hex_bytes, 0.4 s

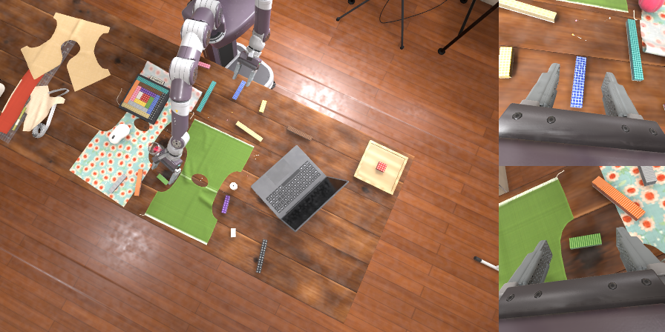R -398 1305 159, -49 68 -55, -76 -1 65, 94. L -45 1300 604, -40 60 -69, -87 0 50, 62. Base. Camera 2226, -1 99 15, 100 1 0

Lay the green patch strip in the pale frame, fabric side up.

7BA8058F180080080033C78780E8E582B7FB7D9A0A800800800
